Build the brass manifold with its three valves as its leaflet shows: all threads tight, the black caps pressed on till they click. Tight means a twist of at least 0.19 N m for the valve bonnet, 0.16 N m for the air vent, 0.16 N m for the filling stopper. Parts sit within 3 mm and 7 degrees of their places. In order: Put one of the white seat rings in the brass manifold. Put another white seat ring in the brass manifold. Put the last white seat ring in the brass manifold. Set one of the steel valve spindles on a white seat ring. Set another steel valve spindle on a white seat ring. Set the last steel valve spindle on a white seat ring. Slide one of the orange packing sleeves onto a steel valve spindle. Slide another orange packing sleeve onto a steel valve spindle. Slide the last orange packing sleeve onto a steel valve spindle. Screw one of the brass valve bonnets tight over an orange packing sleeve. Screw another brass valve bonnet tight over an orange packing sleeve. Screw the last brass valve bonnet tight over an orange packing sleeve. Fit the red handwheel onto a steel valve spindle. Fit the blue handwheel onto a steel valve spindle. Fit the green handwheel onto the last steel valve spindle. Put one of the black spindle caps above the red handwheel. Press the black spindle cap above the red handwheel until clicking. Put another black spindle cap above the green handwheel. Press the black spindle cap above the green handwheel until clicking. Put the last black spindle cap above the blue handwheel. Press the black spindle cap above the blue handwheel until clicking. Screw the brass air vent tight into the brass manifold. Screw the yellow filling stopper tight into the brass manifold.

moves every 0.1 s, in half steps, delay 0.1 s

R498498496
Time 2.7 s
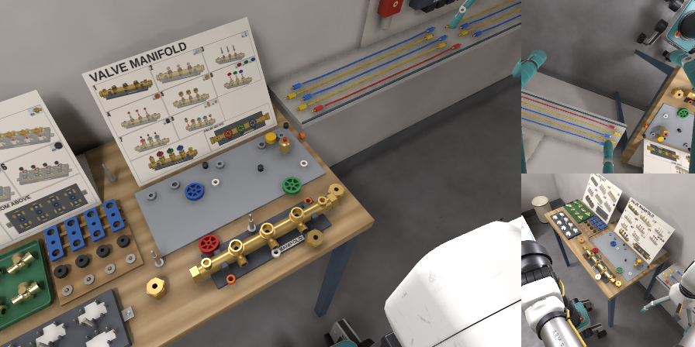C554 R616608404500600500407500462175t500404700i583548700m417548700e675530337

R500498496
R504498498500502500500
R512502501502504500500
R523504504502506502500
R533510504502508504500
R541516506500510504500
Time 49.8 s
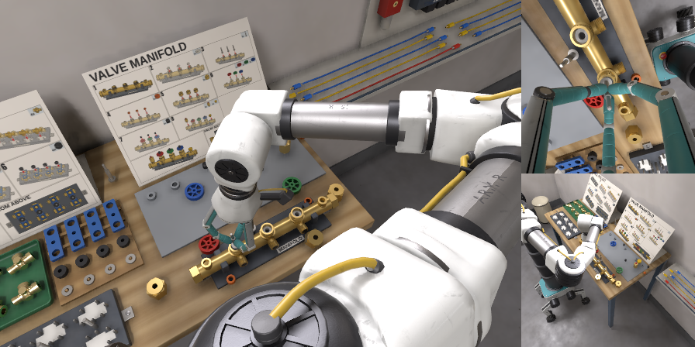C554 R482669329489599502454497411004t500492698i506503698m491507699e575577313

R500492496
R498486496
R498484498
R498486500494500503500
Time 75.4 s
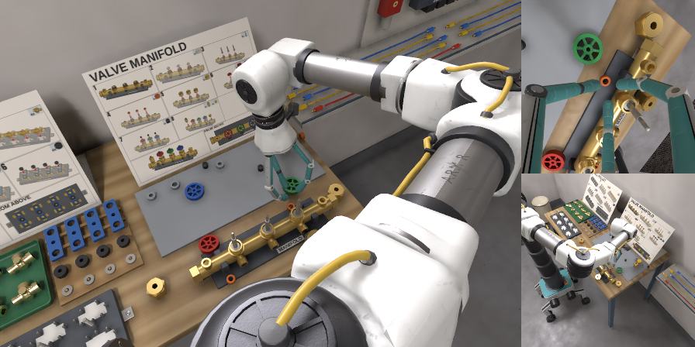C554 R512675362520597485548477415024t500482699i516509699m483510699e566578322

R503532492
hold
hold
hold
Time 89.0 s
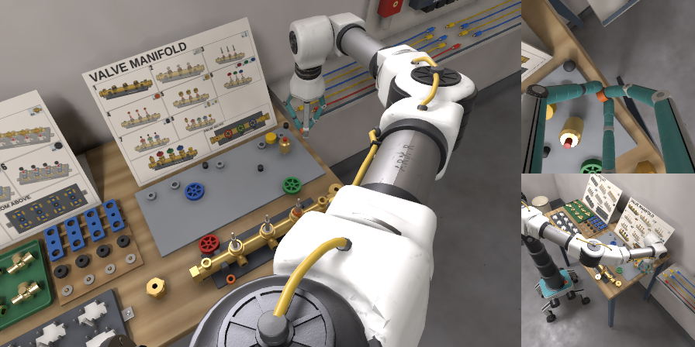C554 R526683417506600507583499444008t500484699i500500697m488508699e551585332

R480458414541464455500t500507498i496500499m507490497
R475466404545460449500t500508498i494499498m508489496
R475474398546458443500t500509497i493498497m510488495
R475490398545460437500t500510497m511488495e507502493
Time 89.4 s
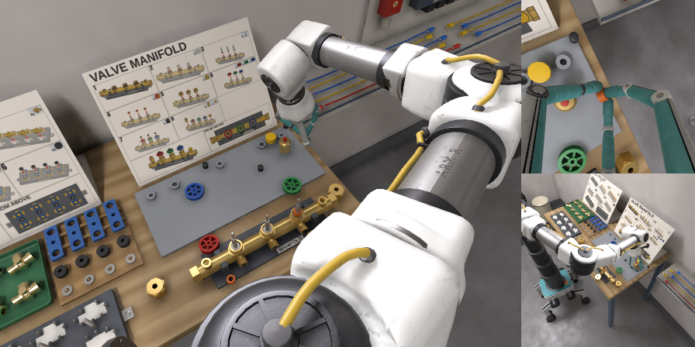C554 R525676406526591532591488460008t500485699i499500697m487508699e564578324

R476510408540464439500e481518512
R478536430531474452500m511489495
R485554453521484470500
R493558473510492483500t500506499i498500500m507491497
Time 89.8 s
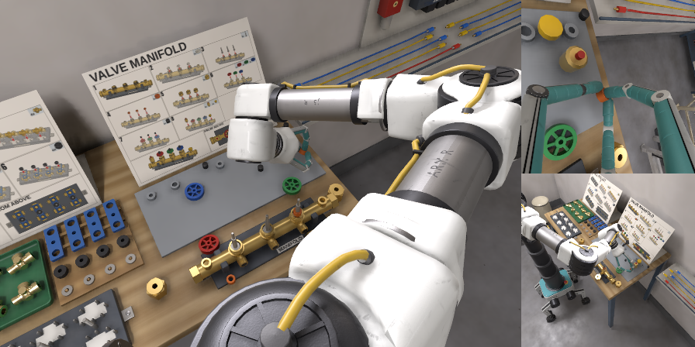C554 R522677394543571556590467473008t500485699i499500697m487508699e564579324

R498548486
R499534492t500506498i498500499
R500520496m508490496
hold
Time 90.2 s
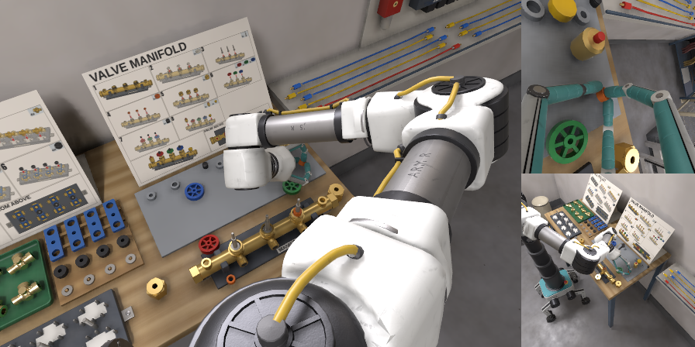C554 R522685392545567559589463474008t500485699i499500697m487508699e560584326

Rt500504499i499500500m505494498
R500496498t500501500m501499500
R498492498t500499500i501500500m499500500
R498488496t500498500i502501500m499500500
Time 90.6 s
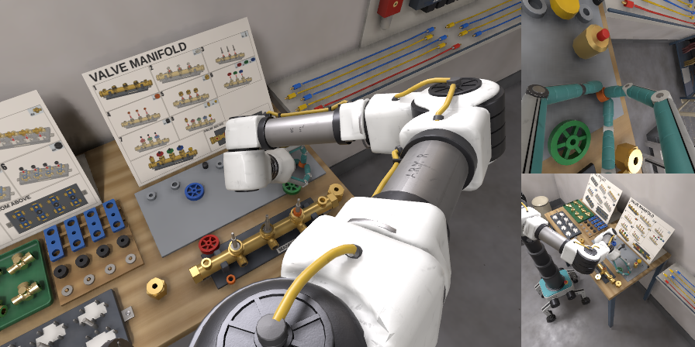C554 R522686392545567559589463474009t500484699i499500697m486509700e559585327

R495484492t500498500m498500500
R493476489t500498500i503502500m498501500
R493474489t500493500i510506501m494504500
R495478491i517510502
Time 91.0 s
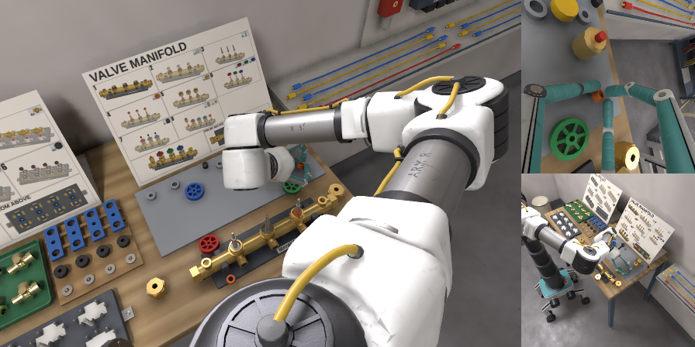C554 R522683391545567559589463474014t500481699i502502697m484509700e560584326

Rt500496501i515508502m497502500
Rt500501500i509505501
R498496498t500501500i504502500
Ri502501500
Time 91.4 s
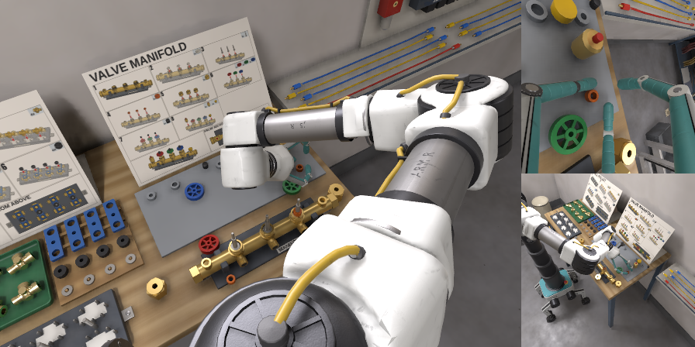C554 R521682390545567559589463474033t500476699i519511699m479512700e560583326

hold
hold
hold
R498498500
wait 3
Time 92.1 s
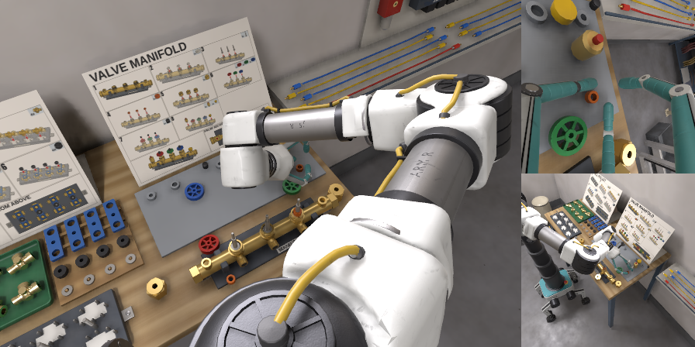C554 R521682391545567559589463474034t500477699i520512699m479512700e560584326

hold
R500492498491500507500
R502488500480500516500
R504482502459502531500
R506484501443502545500
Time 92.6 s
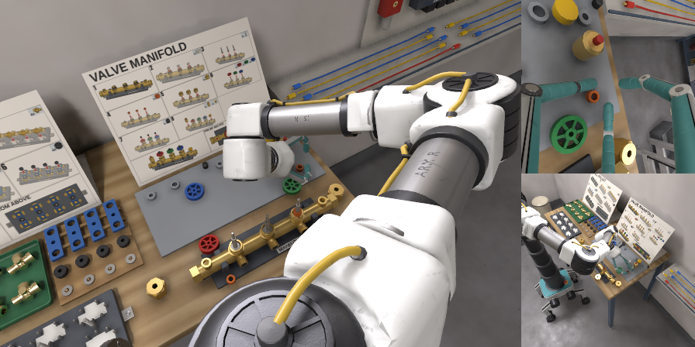C554 R521681391542573554591465476034t500477699i520512699m479512700e561582325

R507484505432500554500
R505486509428500558500t500502500i498499500m502498500
R503488512432500558500t500503499i496498499m505497498
R500490514441500553500t500507498i491495497m510494497
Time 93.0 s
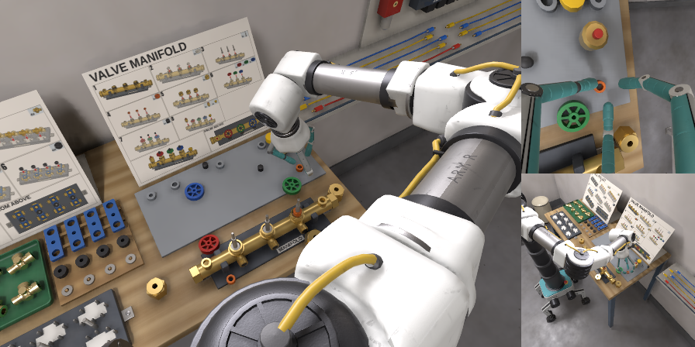C554 R521682389520595522597483485032t500478699i519511699m481511700e569576320

R499494510460500539500t500501500i499500500m501499500
Rt500503500i497498500m503498500
Rt500497502i504502502m495503502
Rt500498501
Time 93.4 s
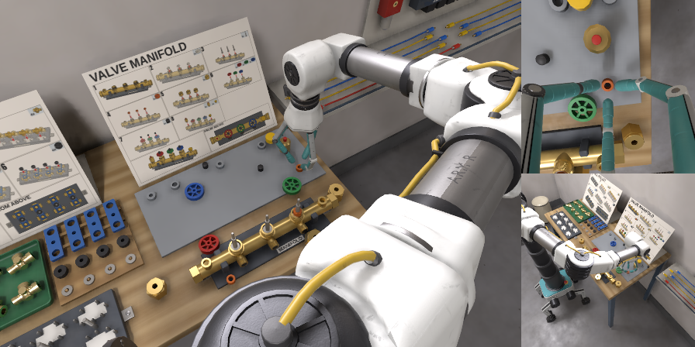C554 R520682390501600500599499487021t500482699i514509698m486508698e568577320

hold
hold
R498508496
R498520496
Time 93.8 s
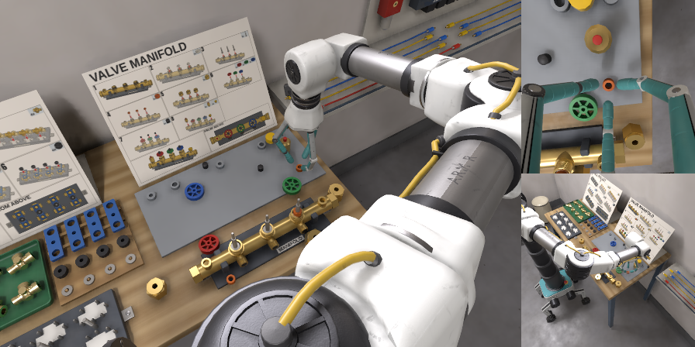C554 R520682389500600500599500487028t500479700i517510699m482510700e568577320

R498530496
R500532496t500503500i498499500m503498500
R500522496t500505500i496498500m505497500
R500512496t500505500
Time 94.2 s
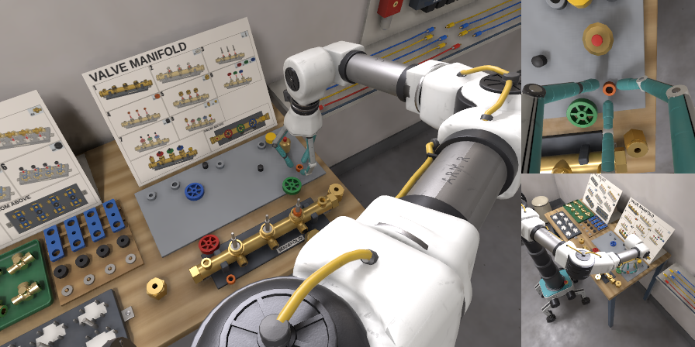C554 R520686389500600500599500487025t500481700i516510699m483509700e567579321

Rt500505500i496498500m505497500
Rt500505500i496498500m505497500
Rt500505500i496497500m505497500
Rt500503499i497498499m504498498
Rt500507497i491495496m509495496
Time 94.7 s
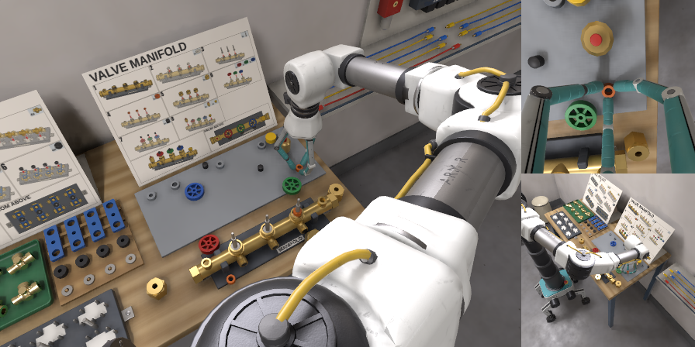C554 R520688389500600500599500487015t500486700i513508700m488507700e567580321

Rt500511495i486492494m514492493
hold
hold
hold
